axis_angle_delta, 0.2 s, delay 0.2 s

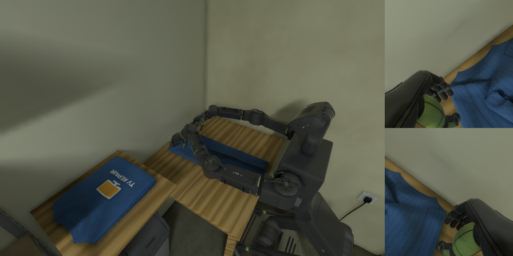R 717 -135 885, 5 1 -100, 100 3 5, 34, tips 15 22 125, 21 71 125, 4 72 125, -12 72 122, -28 74 109. L 711 92 882, 3 0 -100, -100 -3 -3, 34, tips 15 -22 124, 21 -71 125, 4 -72 125, -12 -72 121, -28 -74 109. Base. Camera 53 777 1745, 49 -62 -60, -80 -61 -2

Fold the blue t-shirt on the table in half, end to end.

right position: 0.8 -0.1 -0.6; rotation: 0.17 0.99 0.00 0.6; gripper: 3.4; thumb: 0.0 0.0 -0.1; index: 0.0 -0.1 0.0; middle: 0.0 0.0 0.0; ring: 0.0 0.0 0.0; little: 0.0 0.0 0.0
left position: 0.8 -0.2 -0.6; rotation: 0.09 1.00 0.01 0.2; gripper: 3.5; thumb: 0.0 0.1 0.1; index: 0.0 0.0 0.0; middle: 0.0 -0.1 0.0; ring: 0.0 0.0 0.0; little: 0.0 0.0 0.0
base: 6.8 -0.7 1.3
